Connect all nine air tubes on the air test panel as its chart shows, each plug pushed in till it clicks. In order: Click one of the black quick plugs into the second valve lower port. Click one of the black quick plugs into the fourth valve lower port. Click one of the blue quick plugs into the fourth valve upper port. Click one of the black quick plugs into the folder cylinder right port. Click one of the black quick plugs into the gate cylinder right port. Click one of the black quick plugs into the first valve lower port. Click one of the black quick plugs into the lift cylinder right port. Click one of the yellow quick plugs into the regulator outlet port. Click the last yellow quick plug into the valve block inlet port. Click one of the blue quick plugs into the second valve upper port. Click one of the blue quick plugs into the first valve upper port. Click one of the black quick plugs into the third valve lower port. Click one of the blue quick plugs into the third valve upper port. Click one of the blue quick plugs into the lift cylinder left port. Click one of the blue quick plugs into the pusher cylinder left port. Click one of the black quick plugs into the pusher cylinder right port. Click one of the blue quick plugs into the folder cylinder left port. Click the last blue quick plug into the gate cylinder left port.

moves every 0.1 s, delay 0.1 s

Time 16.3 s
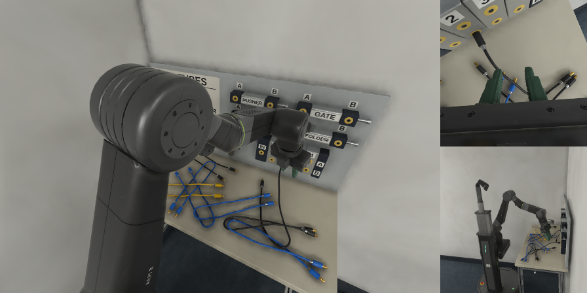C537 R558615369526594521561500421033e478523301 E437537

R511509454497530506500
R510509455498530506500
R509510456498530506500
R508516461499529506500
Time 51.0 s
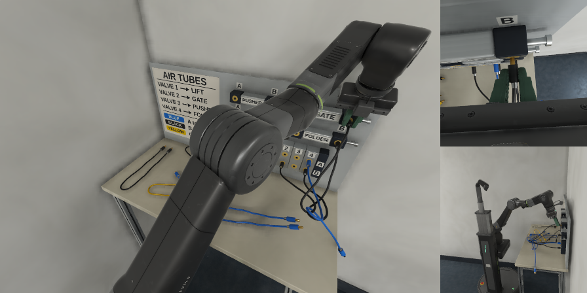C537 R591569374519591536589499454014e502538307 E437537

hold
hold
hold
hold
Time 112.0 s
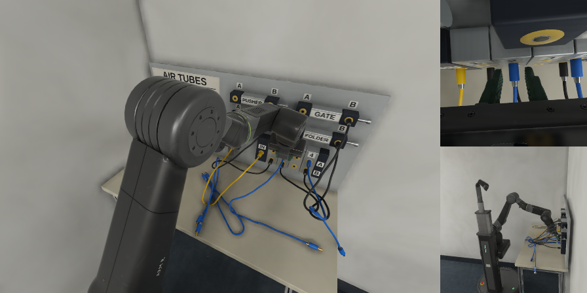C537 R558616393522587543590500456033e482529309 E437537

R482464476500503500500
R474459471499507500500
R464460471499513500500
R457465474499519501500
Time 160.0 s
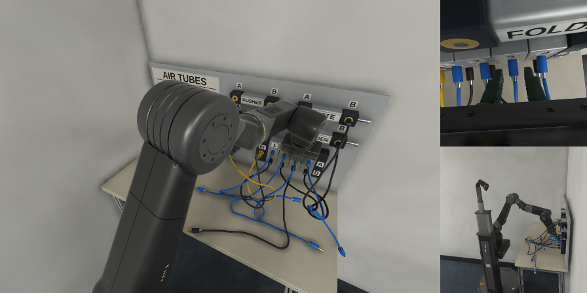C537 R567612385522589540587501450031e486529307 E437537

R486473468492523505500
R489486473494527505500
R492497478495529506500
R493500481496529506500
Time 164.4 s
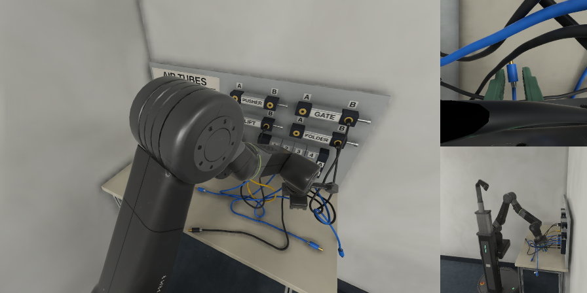C537 R564638359525591532485536408026e487527302 E437537

R499501501
hold
hold
R498500500
hold
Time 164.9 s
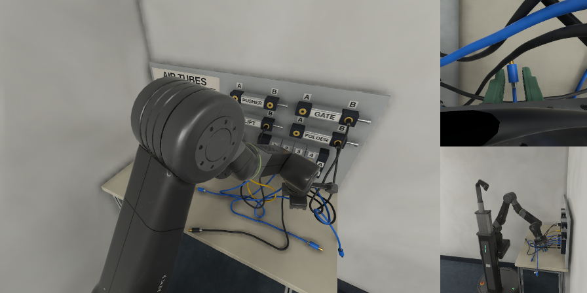C537 R564638360525591531485536408026e487527302 E437537

hold
hold
R499499500500500500475
hold
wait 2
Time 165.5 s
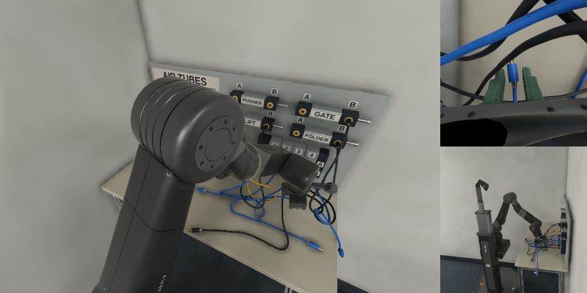C537 R563638360525592531485536408020e487527302 E437537

hold
R499499499
hold
hold
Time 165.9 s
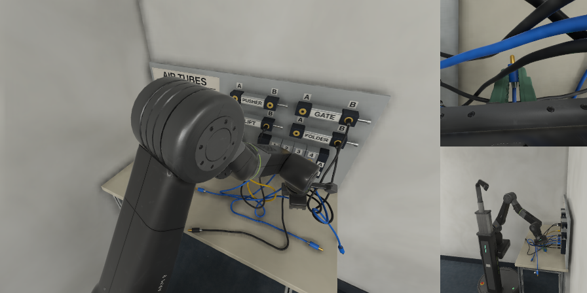C537 R563638360525592531485536408013e487527302 E437537

hold
hold
R491493496500501499500
R483485492499501498500
R476474488498499496500
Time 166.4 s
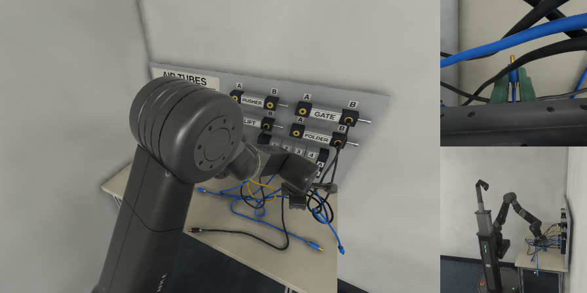C537 R562638359526591531485536408013e486526301 E437537

R473467486496497495500
R476461486493493495500
R480458489490489496500
R481456492489486496500
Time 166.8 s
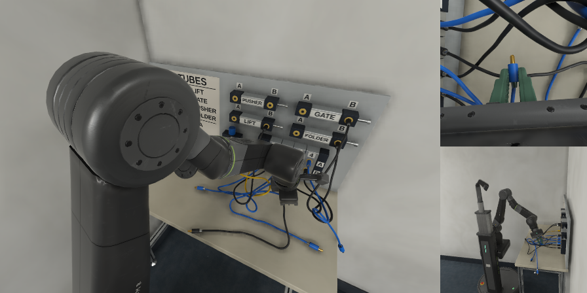C537 R553624354531591527492531405013e474518292 E437537

R478457495490484495500
R472461500491481494500
R467466506492478494500
R463471511494475494500
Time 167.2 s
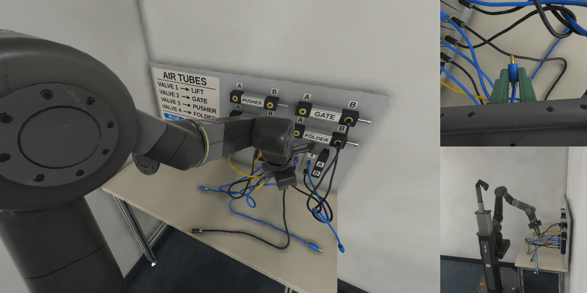C537 R543607352532592521517516403013e463513283 E437537

R461474514495474494500
R462476515496476494500
R465479514497478494500
R472483510498482496500
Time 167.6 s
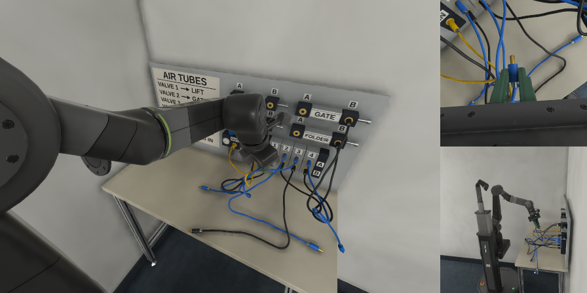C537 R528595358533591525552505415013e454510275 E437537

R479487507499487497500
R488493504499493499500
hold
hold
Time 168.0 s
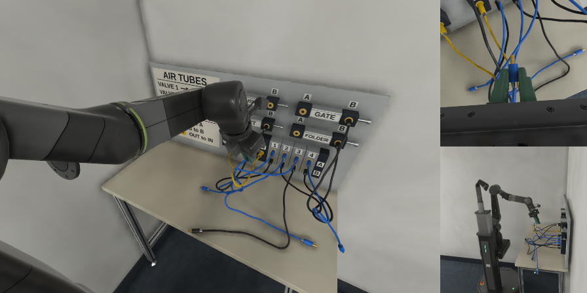C537 R519590361532590530568500427013e451509271 E437537

hold
hold
hold
R499499499
hold
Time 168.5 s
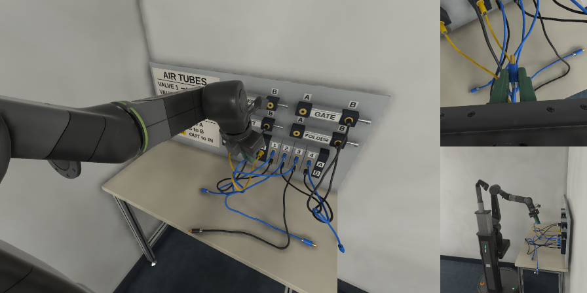C537 R519590361532590529568500427013e451509271 E437537

hold
hold
hold
hold
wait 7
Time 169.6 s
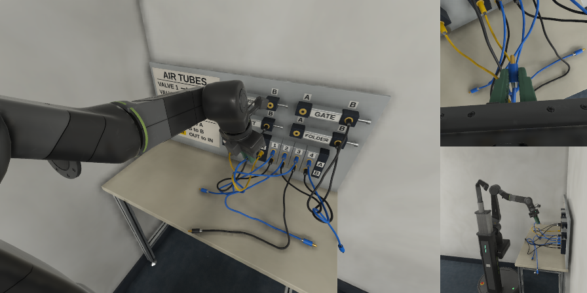C537 R519590361532590529568500427013e451509271 E437537

hold
hold
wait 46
R493498507501497499500
R487496516501494498500
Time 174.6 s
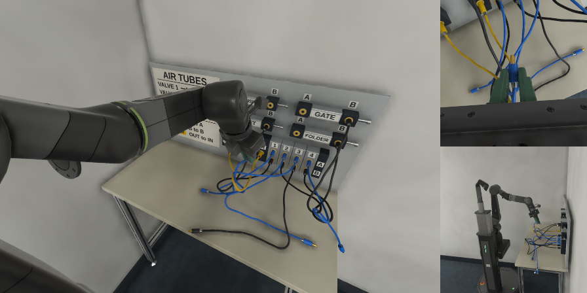C537 R519590362532590530568500427013e451509271 E437537

R481495525502491498500
R478495531503488498500
R476495534503487498500
R476496536503488499500
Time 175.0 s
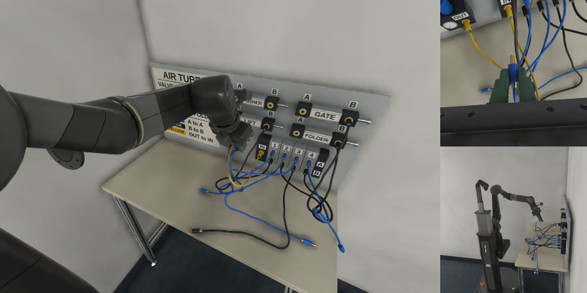C537 R511588373530588537578499438013e450510274 E437537

R479497537503489499500
R484498538503490499500
R490500539502492499500
R494502539502495499500
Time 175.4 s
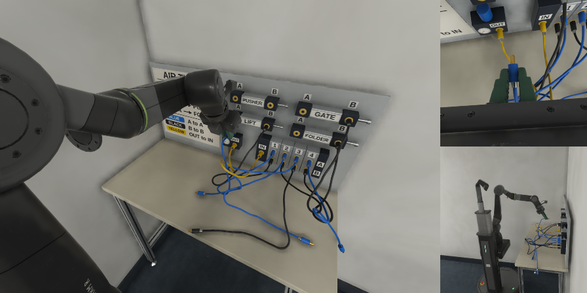C537 R504587390525586544587500451013e451511282 E437537

R499503537502497500500
R503504533
R504504526
R503503519
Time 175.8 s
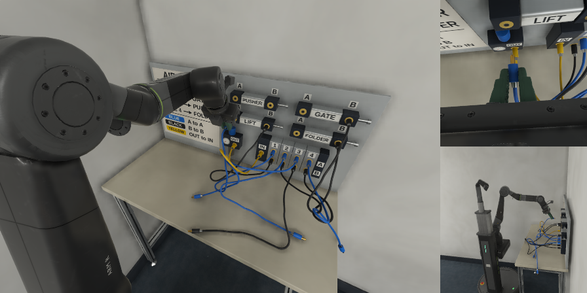C537 R504589405523585546589500454013e454515295 E437537

R502500510
hold
R499499499
hold
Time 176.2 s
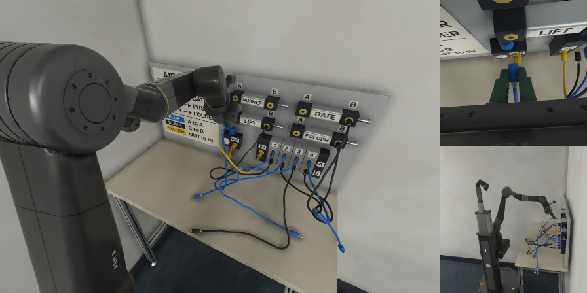C537 R505590409524585547589500454013e455517300 E437537

R500500501
R503500507499499500500
R506500512498499500500
R506500512
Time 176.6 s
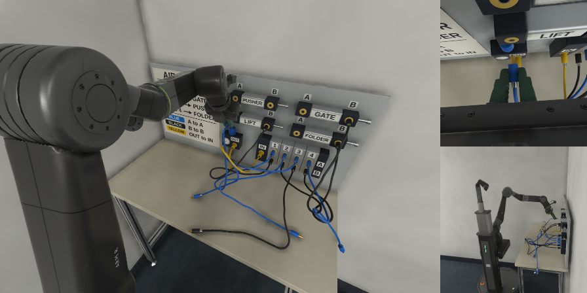C537 R506590411523586546589500455013e455518301 E437537

R505499510
R503499507500500500500
R503499506
hold
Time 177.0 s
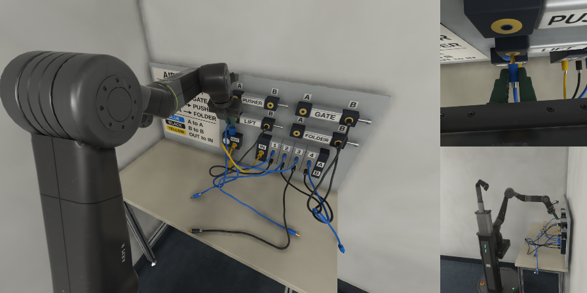C537 R508590415523586545590499455013e457520306 E437537

hold
hold
hold
hold
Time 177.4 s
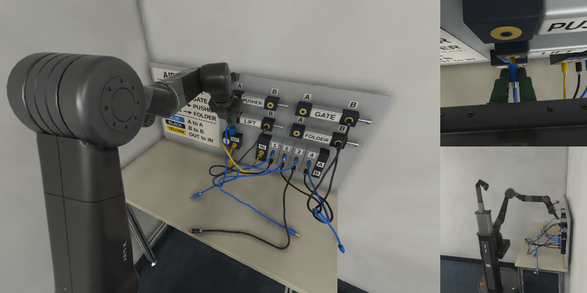C537 R508590416523586545589499455013e457521307 E437537

hold
hold
hold
hold
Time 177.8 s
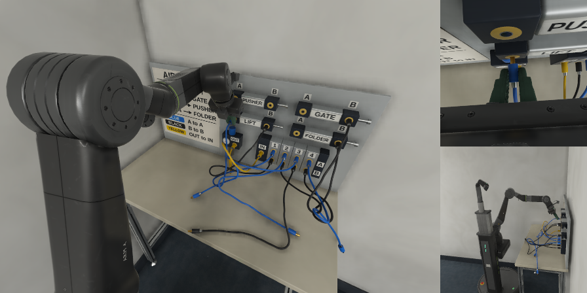C537 R508590416523586545589499455013e457521307 E437537

R503499508
R507500515
R506500514
R503500509502500500500
hold
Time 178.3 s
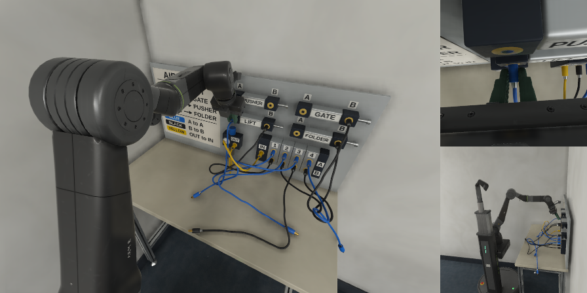C537 R510590419522587543589499455013e459523311 E437537

hold
R500499502
R498499498
R497499497
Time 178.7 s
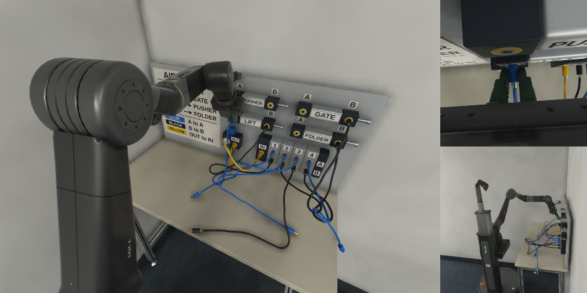C537 R510590419522587544589500455013e459523311 E437537

hold
R498499497
hold
hold
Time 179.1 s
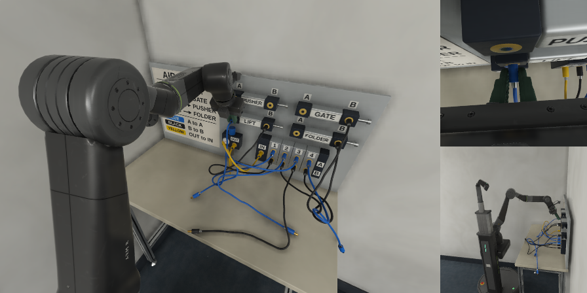C537 R509591418523586546589500455013e458522309 E437537

hold
hold
R498499497499500500516
hold
hold
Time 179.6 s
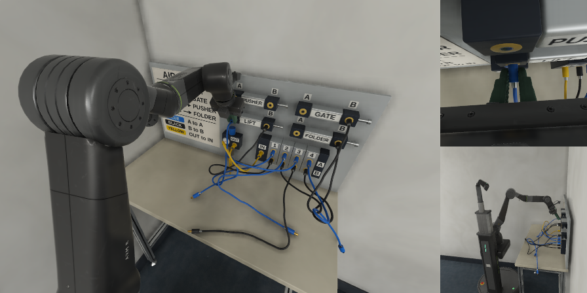C537 R509590418523586545589500455013e458522308 E437537

hold
hold
hold
R499499499500499501500
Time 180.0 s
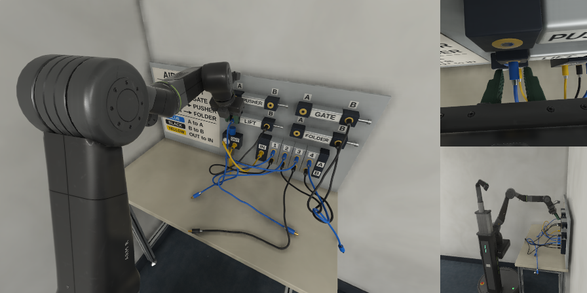C537 R509590418523586545589500455029e458521309 E437537

R495488492499495501500
R489476483497489500500
R483465473495481499500
R478462468493475499500
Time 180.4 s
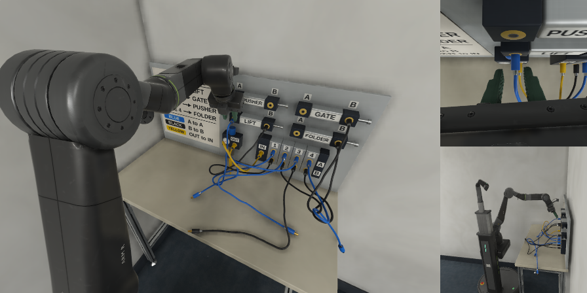C537 R506584413517588545594499466029e457520305 E437537

R476469469492472499500
R476481473491470498500
R477488475491469497500
R476491475492470496500
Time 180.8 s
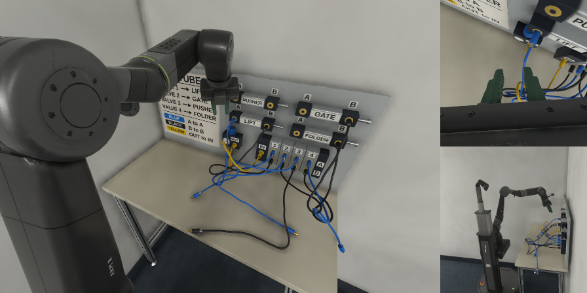C537 R496573401502592538600494508029e455515295 E437537

R476496475493470496500
R477502475493470495500
R478510475494470494500
R478519475495470493500
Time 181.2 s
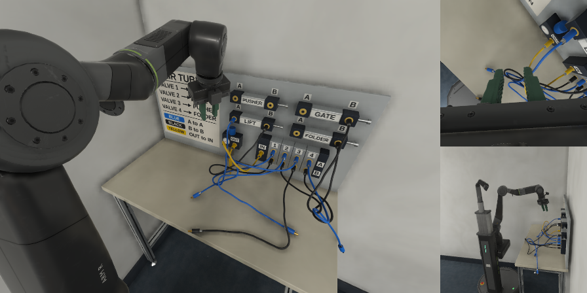C537 R487572390494596528585491551029e453513290 E437537

R478528475496470493500
R478537475496470492500
R479546476497471492500
R480552477499472492500
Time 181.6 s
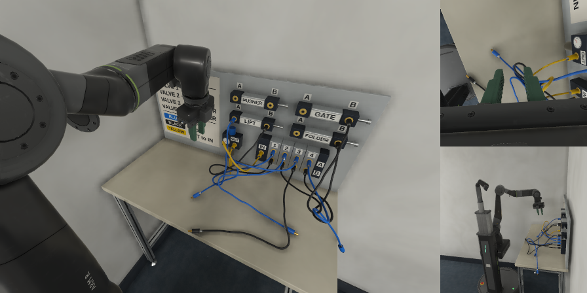C537 R478586380495598519553487584029e450511284 E437537

R481555478500472492500
R482556479500473492500
R485559483501473492500
R491560488502474493500
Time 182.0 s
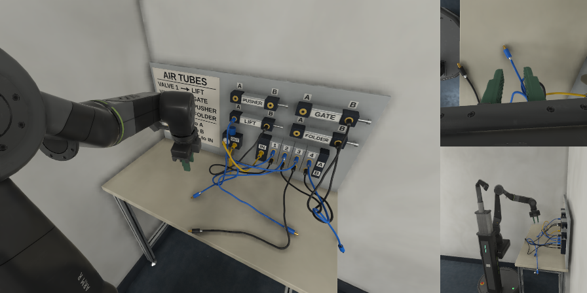C537 R470610371499599517513483598029e448511281 E437537

R501556497503476494500
R510550506503479495500
R513539509502485496500
R511527508502490497500
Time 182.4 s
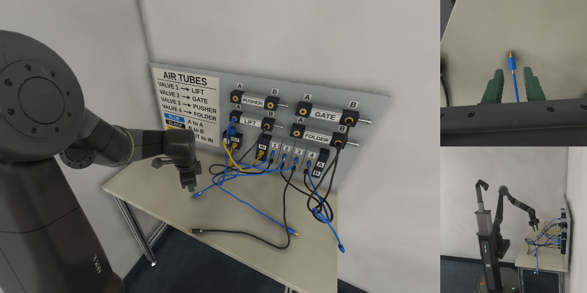C537 R471634371501598520478480596029e448514292 E437537

R506514504
R502504501501498500500
hold
hold
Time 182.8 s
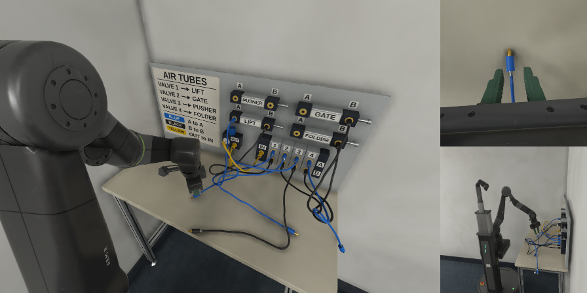C537 R474639373501598522471479593029e450516299 E437537

R500505499
R500511500
R501516500500499500500
R501517500
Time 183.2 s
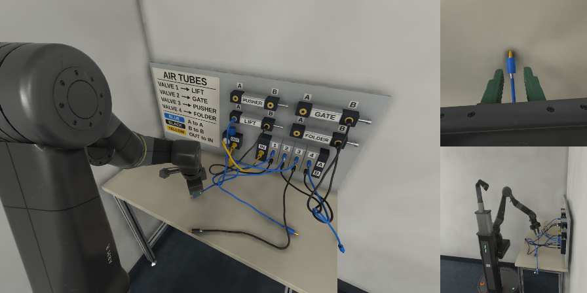C537 R474642373501598522471479593029e450517301 E437537

R501515500
R500511501
R499506501500500500500
hold
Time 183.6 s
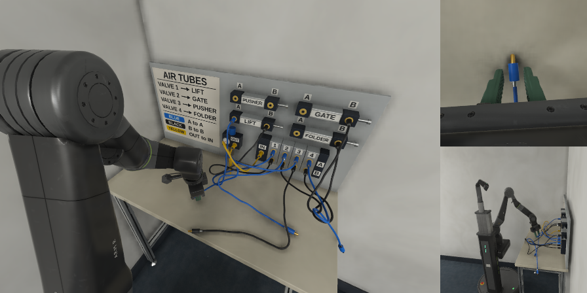C537 R474648374500598522470479593029e451520306 E437537

hold
R500499499
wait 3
R501500499
hold
hold
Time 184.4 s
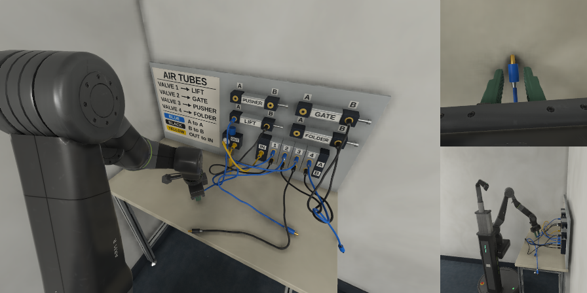C537 R475649374500598522470479593029e451520307 E437537

hold
R499499500500500500471
hold
hold
hold
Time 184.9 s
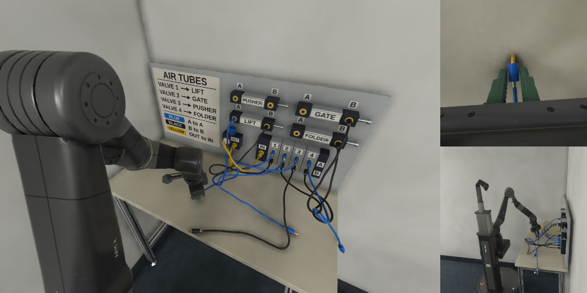C537 R475649374500598522470479593014e451520307 E437537

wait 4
R496490498499504501500
R493479497497508503500
R490468497495513505500
R489462497494518507500
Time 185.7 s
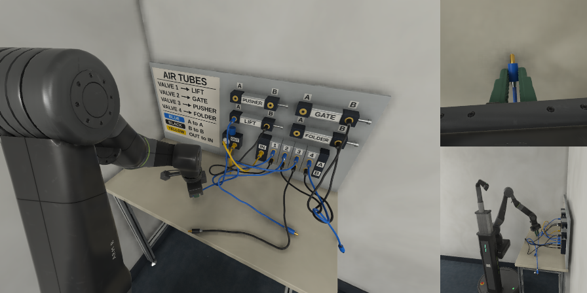C537 R473644373500598520476480595014e450518303 E437537

R492461500494523508500
R496464504495526508500
R501469507496527509500
R503472507497528509500
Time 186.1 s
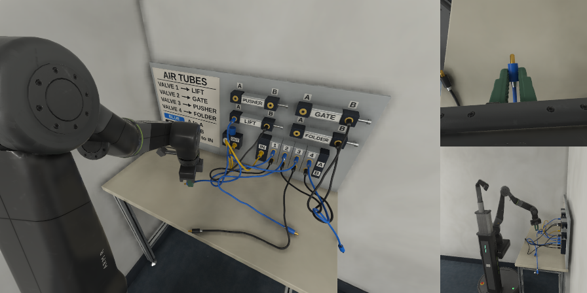C537 R470629374494599513510488599014e449515296 E437537

R504473508498528509500
R504473509499528509500
R505474509501528509500
R505474509502528508500
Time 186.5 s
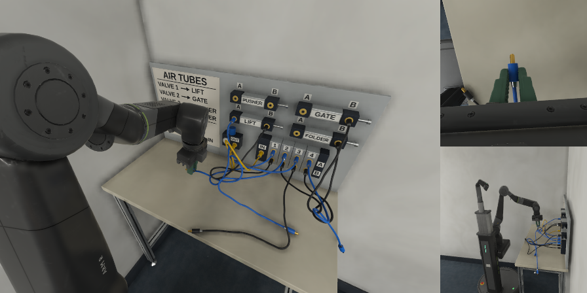C537 R472617378486598514551495586014e451514293 E437537

R506473509503529507500
R508473510504529506500
R511473509505529505500
R513473509505529504500
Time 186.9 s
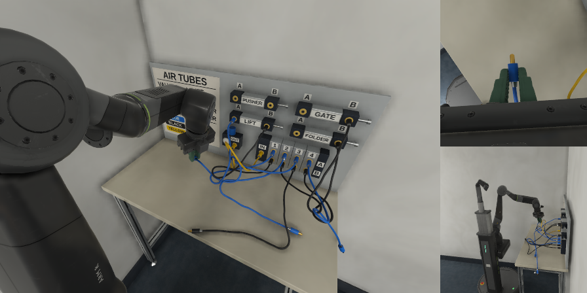C537 R475606382484595525582499557014e451513288 E437537

R514473509506529502500
R514474509506528501500
R513475508506527501500
R513477507506525500500
